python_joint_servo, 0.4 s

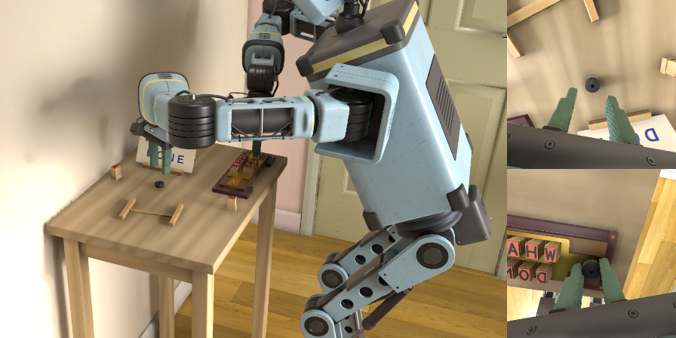R joints 126 19 -109 124 -94 72 -97, 349 -41 39, 0 1 -100, 36 -93 -1, 23. L joints 122 39 -100 98 -90 81 120, 531 198 62, 1 0 -100, 88 -47 1, 39. Torso joints 379. Base. Camera -128 1587 863, 25 -85 -46, -95 -31 5
right.servo_j([2.199, 0.338, -1.895, 2.161, -1.637, 1.260, -1.695])
right.gripper.move(0.023)
left.servo_j([2.121, 0.687, -1.750, 1.709, -1.567, 1.410, 2.100])
left.gripper.move(0.039)
torso.move(0.379)
base.move(0.000, 0.000, 0.000)

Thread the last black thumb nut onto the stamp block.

right.servo_j([2.196, 0.320, -1.898, 2.154, -1.640, 1.272, -1.678])
right.gripper.move(0.019)
left.servo_j([2.120, 0.687, -1.750, 1.709, -1.567, 1.409, 2.099])
base.move(0.000, 0.000, -0.001)
